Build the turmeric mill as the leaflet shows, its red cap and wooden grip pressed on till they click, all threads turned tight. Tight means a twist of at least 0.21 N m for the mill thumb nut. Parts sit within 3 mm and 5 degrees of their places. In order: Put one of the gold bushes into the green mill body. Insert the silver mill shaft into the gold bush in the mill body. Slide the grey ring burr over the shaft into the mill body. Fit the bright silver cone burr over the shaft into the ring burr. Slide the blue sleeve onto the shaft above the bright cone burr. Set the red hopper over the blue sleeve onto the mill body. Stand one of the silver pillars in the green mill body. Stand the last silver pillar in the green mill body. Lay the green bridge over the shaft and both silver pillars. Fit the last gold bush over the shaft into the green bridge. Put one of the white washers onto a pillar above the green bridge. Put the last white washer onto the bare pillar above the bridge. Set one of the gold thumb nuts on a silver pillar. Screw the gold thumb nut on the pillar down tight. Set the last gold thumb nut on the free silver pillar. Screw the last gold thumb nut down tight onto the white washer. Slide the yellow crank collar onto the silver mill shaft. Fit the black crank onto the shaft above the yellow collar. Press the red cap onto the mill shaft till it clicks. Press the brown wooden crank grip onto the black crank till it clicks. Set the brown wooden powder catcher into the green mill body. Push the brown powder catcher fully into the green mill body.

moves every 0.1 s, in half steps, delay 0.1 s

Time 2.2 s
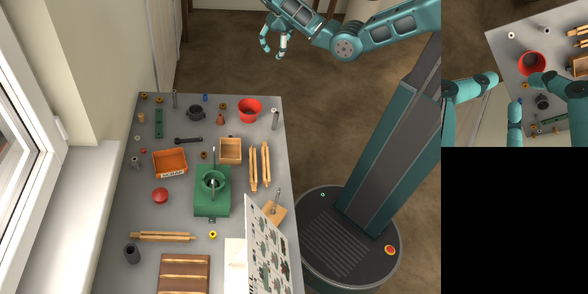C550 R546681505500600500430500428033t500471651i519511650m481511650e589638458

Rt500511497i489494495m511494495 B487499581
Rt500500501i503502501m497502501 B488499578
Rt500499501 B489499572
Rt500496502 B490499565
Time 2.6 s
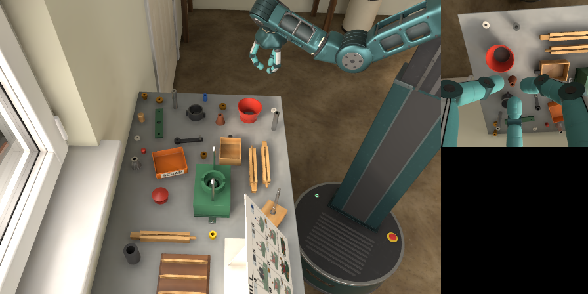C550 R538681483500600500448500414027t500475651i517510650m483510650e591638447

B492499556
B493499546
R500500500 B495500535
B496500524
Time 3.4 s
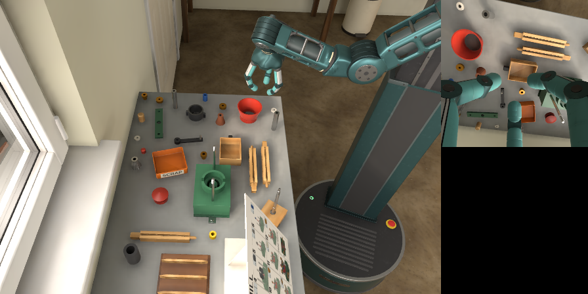C550 R535681465500600500465500406038t500473652i523513652m477513652e593638440

B507500480
B509499474
R500500500 B511499468
B514499463
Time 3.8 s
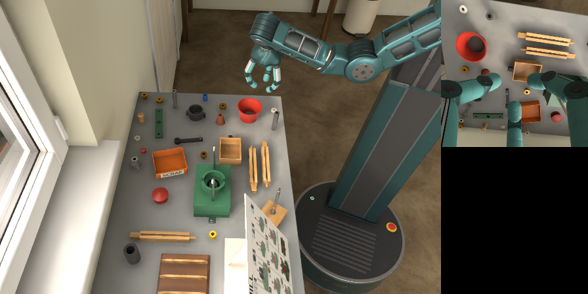C550 R535681470500600500459500409038t500473652i523513652m477513652e591638442

B516499458
R500500500 B518499452
B520499446
B522499441
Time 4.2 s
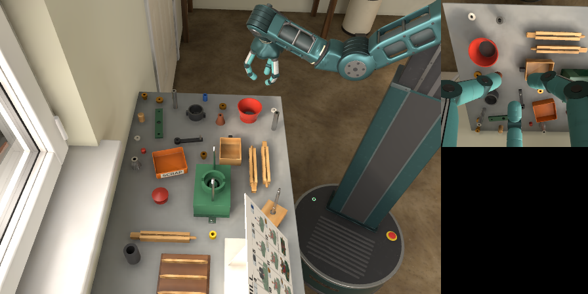C550 R536681478500600500449500414038t500473652i523513652m477513652e588638444

R499500502 B523498437
B524498433
B526498429
B528498426
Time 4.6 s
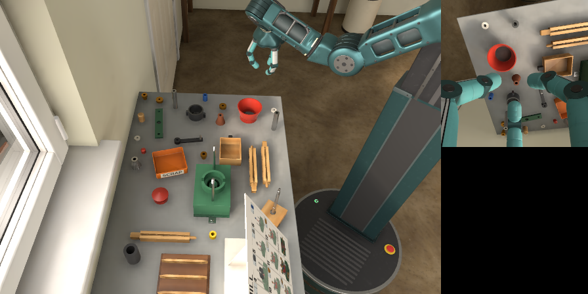C550 R539681493500600500433500426038t500473652i523513652m477513652e583638449

B529498422
B530497419
R500500500 B530497416
B531497414
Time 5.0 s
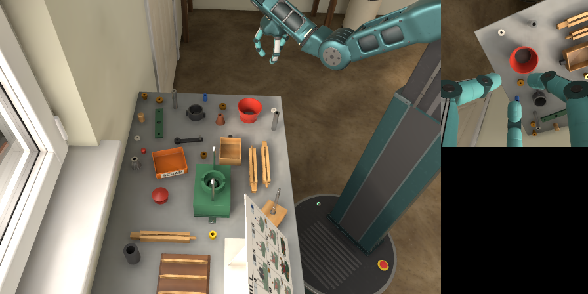C550 R546681509500600500418500443038t500473652i523513652m477513652e579638456

B532497414
B532497413
B533497411
B532497411
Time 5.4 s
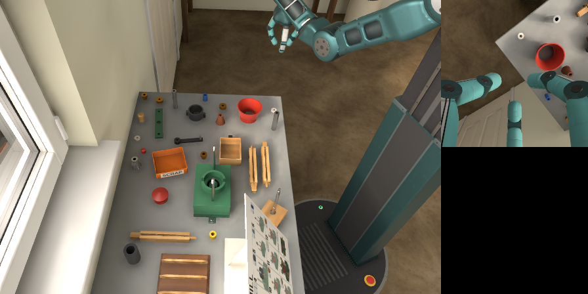C550 R558681523500600500406500466038t500473652i523513652m477513652e576638464

B533497410
B532496411
B532497413
B531497415
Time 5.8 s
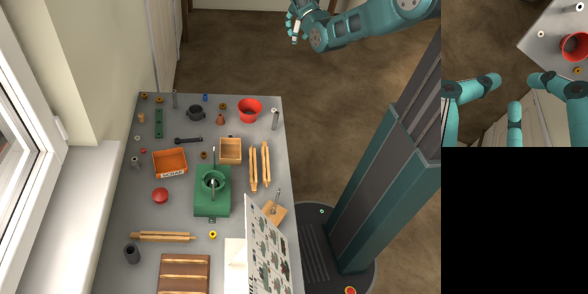C550 R574681535500600500400500492038t500473652i523513652m477513652e576638473

B531497417
B530497418
B529497422
B527497426
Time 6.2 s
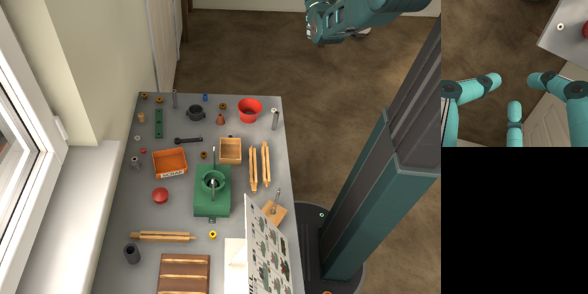C550 R590681542500600500401500516038t500473652i523513652m477513652e578638481

B526497429
B524497434
B523497439
B521498444
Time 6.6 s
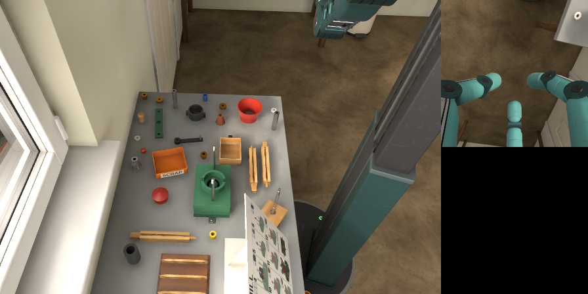C550 R606681544500600500407500536038t500473652i523513652m477513652e581638487

B520498450
B518498454
R498500499 B516498458
B513498465
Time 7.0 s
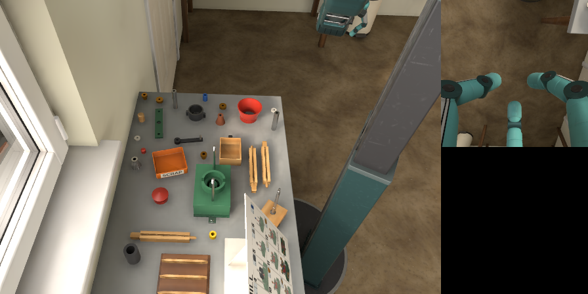C550 R617681544500600500413500550038t500473652i523513652m477513652e584638491

R500500500 B511498470
B509498475
B507498481
B505498487
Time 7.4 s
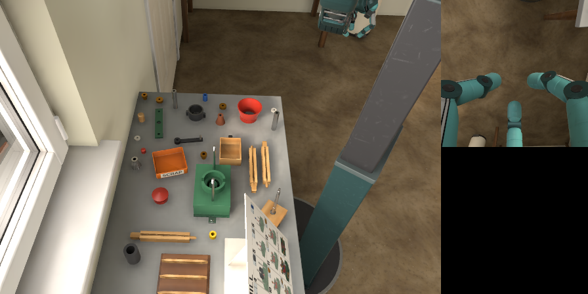C550 R623681543500600500418500557038t500473652i523513652m477513652e585638493

R498500499 B503499492
hold
hold
R500498500
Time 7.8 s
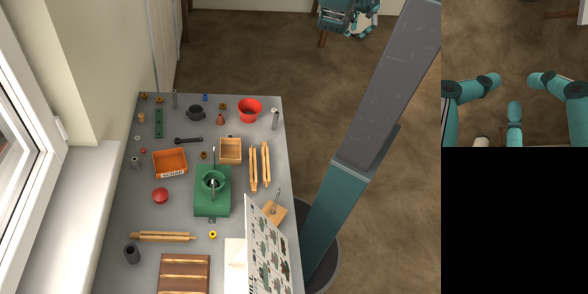C550 R624681543500600500419500558038t500473652i523513652m477513652e585638494

hold
hold
hold
hold
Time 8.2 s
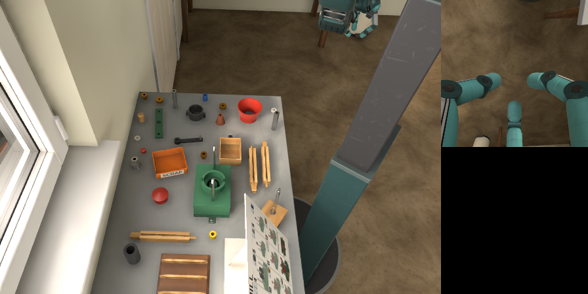C550 R624681543500600500419500559038t500473652i523513652m477513652e585638494

hold
R477506494500486500500 B500500500
R453514487500472500500
R427522477500458500500
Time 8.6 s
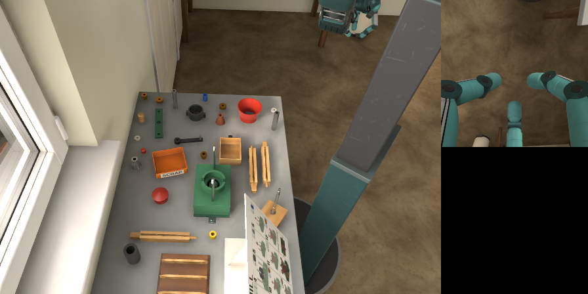C550 R622682542500600500416500554038t500473652i523513652m477513652e582641491

R411524472500448500500
R401528466500442500500
R398530464500438500500
R399530460500436500500
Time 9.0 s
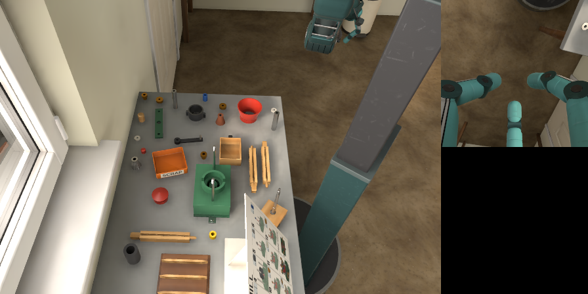C550 R604687536500600500402500519038t500473652i523513652m477513652e571652477

R401530461500436500500
R401530457499436502500
R402530455499436502500
R403530453499436502500
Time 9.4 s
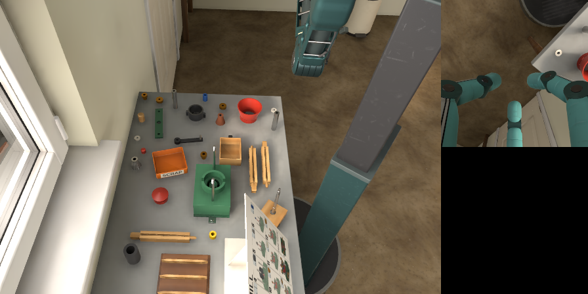C550 R583693528501600500404500474038t500473652i523513652m477513652e563659459

R404530451499436502500
R405530447501436503500
R406532446501434503500
R407532444499434502500
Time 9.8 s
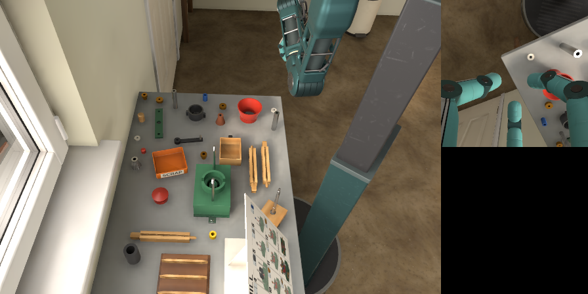C550 R563699517501600500426500433038t500473652i523513652m477513652e562661442

R408530442499436502500
R410530438501436503500
R412530437501434503500
R413530436499434502500
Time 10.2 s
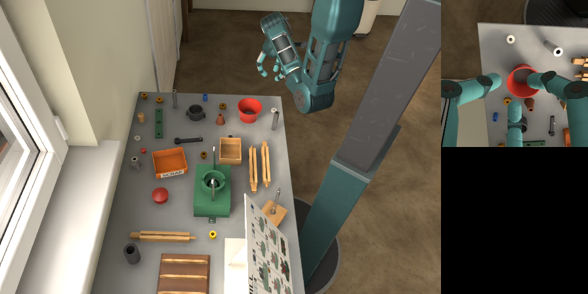C550 R544706505501600500464500407038t500473652i523513652m477513652e568661430

R416530435499436502500
R417532431499436502500
R418532429499436502500
R419532427499434502500
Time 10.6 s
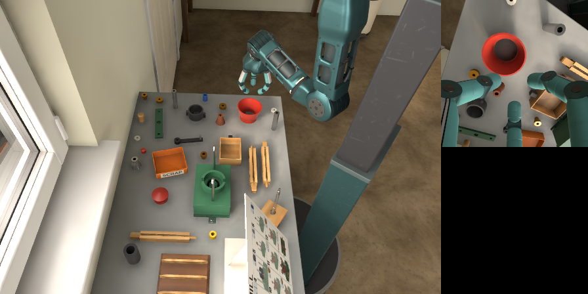C550 R527712491501600500510500400038t500473652i523513652m477513652e576660427

R420532426499434502500
R421532424497436501500
R423532423497438501500
R424530421499436502500
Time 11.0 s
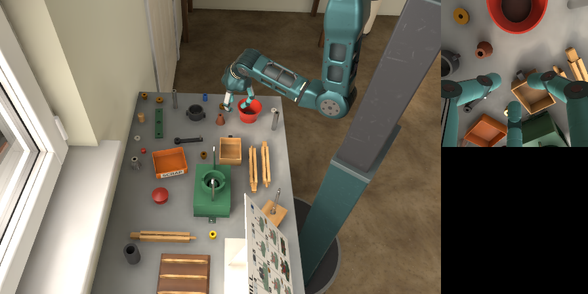C550 R511718476501600501553500415038t500473652i523513652m477513652e579660432

R426530417499436502500
R429530416497438501500
R432532418497440501500
R441538427497446501500
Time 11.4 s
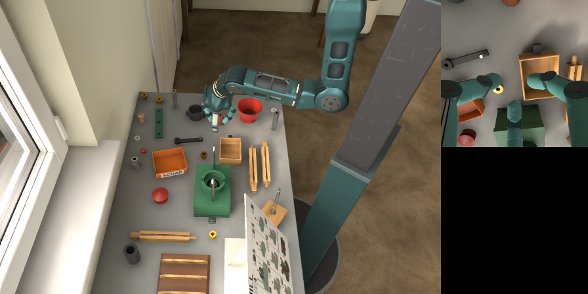C550 R497724459501600501585500447038t500473652i523513652m477513652e575661437

R453542441497458501500
R468540463497474501500
R486534483497488501500
R495524496
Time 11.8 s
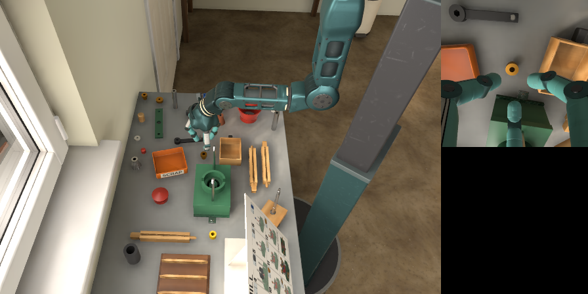C550 R488732448501600501596500471038t500473652i523513652m477513652e570661439

R498512499
R500504500
hold
hold
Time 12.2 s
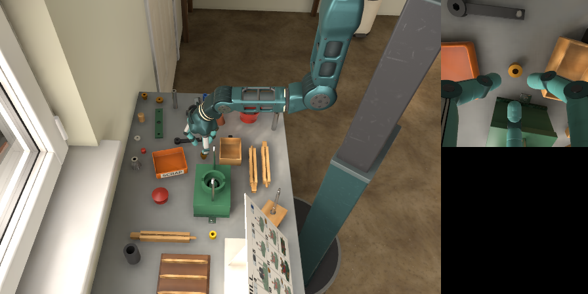C550 R488734448500600500596500472038t500473652i523513652m477513652e569661439

R499522502
R500544504
R502554505502500501500
R502548505
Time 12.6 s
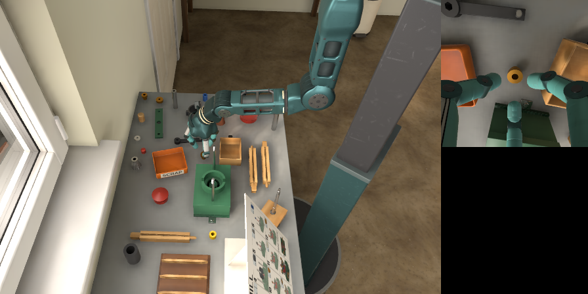C550 R488742449500600500596500472038t500473652i523513652m477513652e567661439

R501540503
R500530500
R500516500
hold
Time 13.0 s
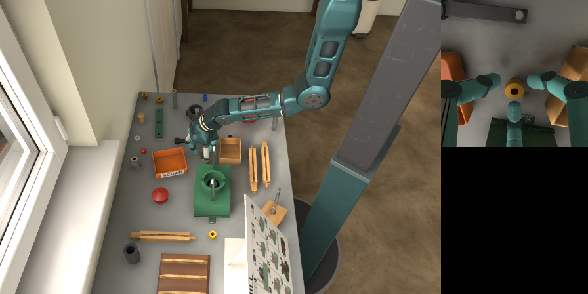C550 R489748449500600501596500472038t500473652i523513652m477513652e565661439

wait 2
Rt500504500i496498500m504498500
hold
Rt500504500i496498500m504498500
Rt500504500i496498500m504498500
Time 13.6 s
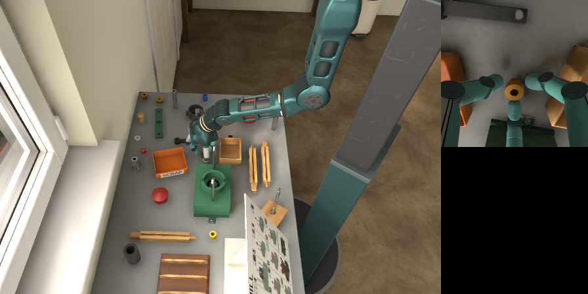C550 R489748449500600501596500472031t500476652i520512652m480512652e565661439

Rt500504500i496498500m504498500
Rt500504500i496498500m504498500
Rt500504500i496498500m504498500
Rt500504500i496498500m504498500
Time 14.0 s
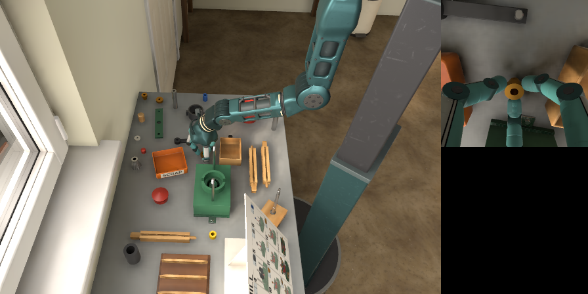C550 R489748449500600501596500472021t500481652i516509653m484510653e565661439

Rt500501500i498499499m503498499
Rt500504497i493496496m507496496
Rt500506497i491495495m509495495
Ri492495496
R500488500m507496496
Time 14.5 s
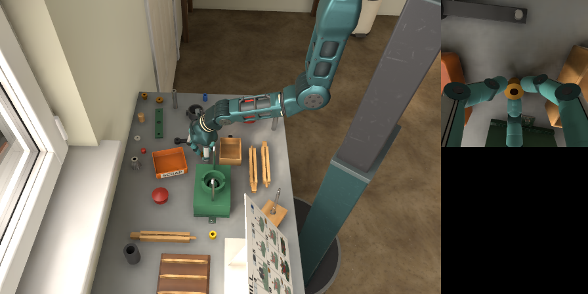C550 R489748449500600501596500472019t500482652i515509652m485509652e565661439

R500466500
R502440496500498500500
R502418492
R503404484500496500500
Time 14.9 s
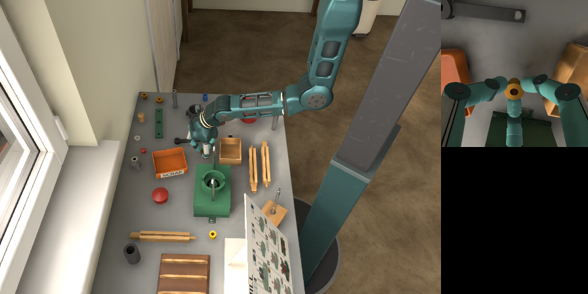C550 R489739448500600501596500472019t500482652i515509652m485509652e569661439

R505398476500494500500
R508398468500492500500
R508398464498490499500
R510402459498490499500
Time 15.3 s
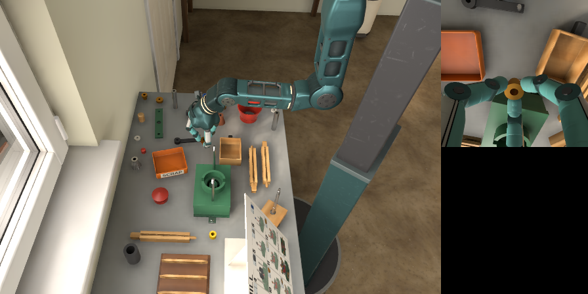C550 R490719443499600501597501477019t500482652i515509652m485509652e574661439

R510406450500488500500
R514418436501484498500
R516432422499480497500
R520460410498478499500
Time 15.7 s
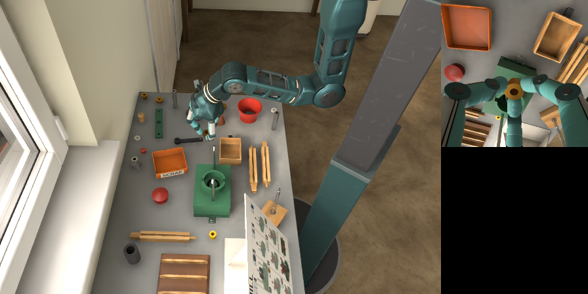C550 R493700432499600501599501487019t500482652i515509652m485509652e573661441

R521494402500476500500
R520526410499476497500
R515548430499482497500
R509554456498490499500
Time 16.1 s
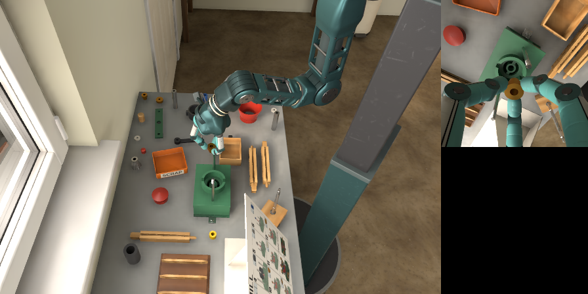C550 R497700413500600501600500503019t500482652i515509652m485509652e570661443

R505546480
R502530496497498501500
R500516500
R500508500
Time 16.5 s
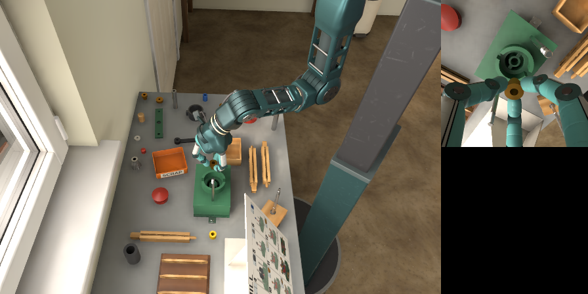C550 R498708409500600500600500506019t500482652i515509652m485509652e571661444

hold
hold
hold
R502518501502500501500
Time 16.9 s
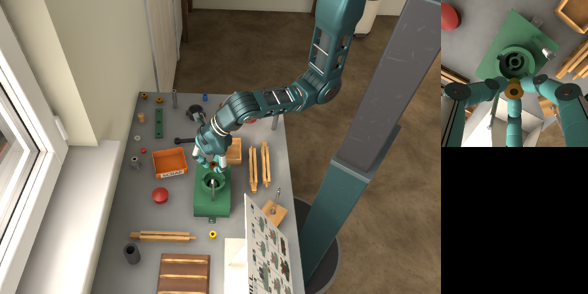C550 R498709409499600500600501506019t500482652i515509652m485509652e571661444

R502540501
R502558501502500501500
R500564500502500501500
R500558500
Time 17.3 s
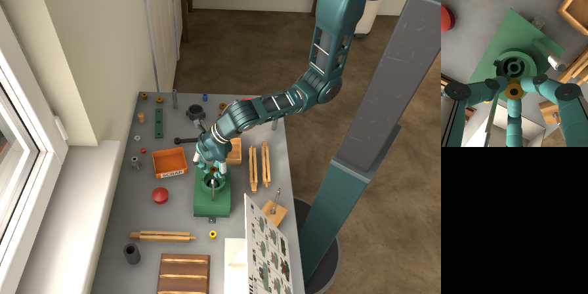C550 R498718409499600501600501506019t500482652i515509652m485509652e572661445

R501546498501500503500
R503534499
R502524501
R499512502
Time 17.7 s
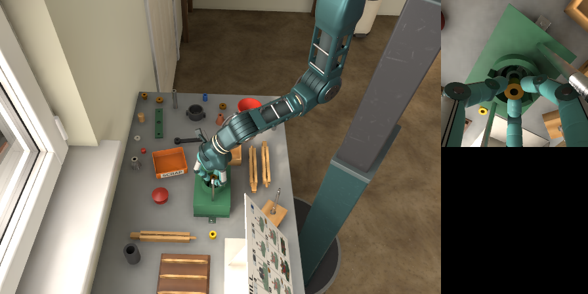C550 R498728409498600502600502506019t500482652i515509652m485509652e572661445

R500504500
R500500500
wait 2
R500500500
R499502497
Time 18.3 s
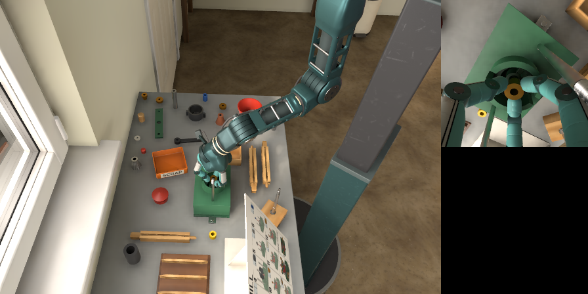C550 R498728409498600502600502506019t500482652i515509652m485509652e572661445

R499504497
R500506500
R500504500
hold
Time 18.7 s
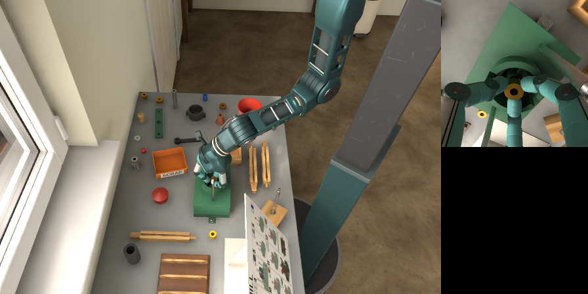C550 R498729409498600502600502506019t500482652i515509652m485509652e571661445

Rt500506497i493495496m506496497
hold
hold
hold
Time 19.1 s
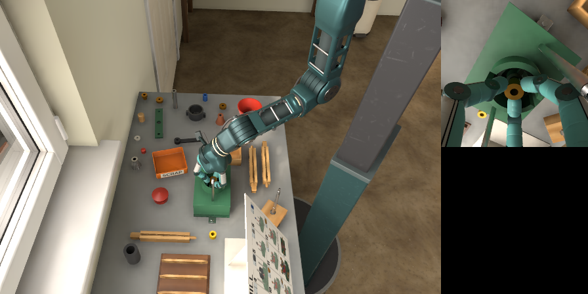C550 R498729409498600502600502506019t500482652i515509652m485509652e571661445

R502500501
hold
hold
hold
R501500498
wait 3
Rt500503499i496497498m503498499
Rt500501500i499500500m501500500
Rt500499500i501500500m499501500
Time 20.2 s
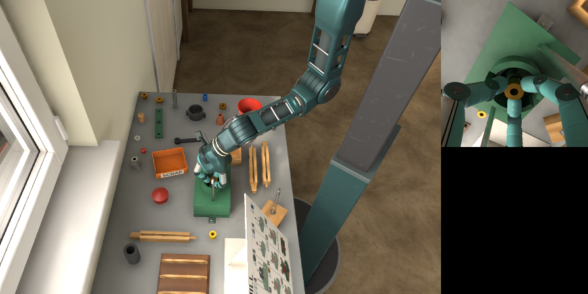C550 R498729409498600502600502506020t500481652i516509652m485509652e571661445

Rt500498500i501501500m498501500
Ri502501500m497502500
Rt500498499
Ri502501500
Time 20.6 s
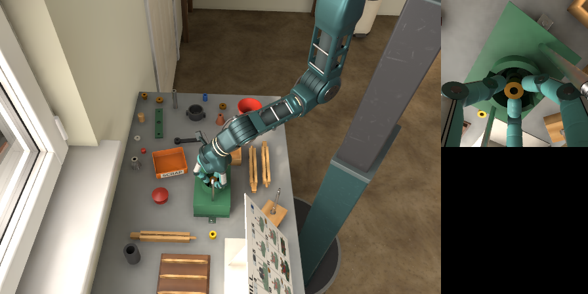C550 R498729409498600502600502506022t500479652i517510652m484509651e571661445

Rm496502501
R502500501t500501500i502501500
R502498501m496503501
Ri502501500
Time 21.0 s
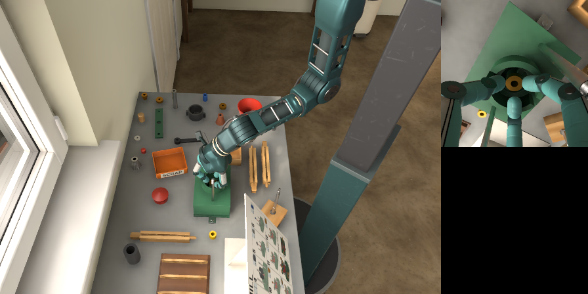C550 R498729409498600502600502506024t500479651i517510652m483510651e571661445

R500498500m496502501
hold
Rm496502502
hold
R501500498
R501500498i500500501
R503488497t500499500
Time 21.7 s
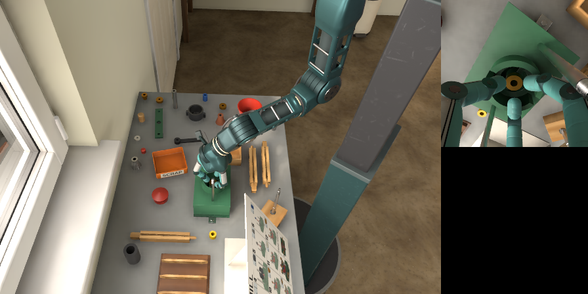C550 R498729409498600502600502506026t500479651i519511652m482510652e571661445

R511466496500498500500m496502502
R529452489500504500500
R557454478500520500500t500499501i501500500m501500500
R572466474500538500500t500499501
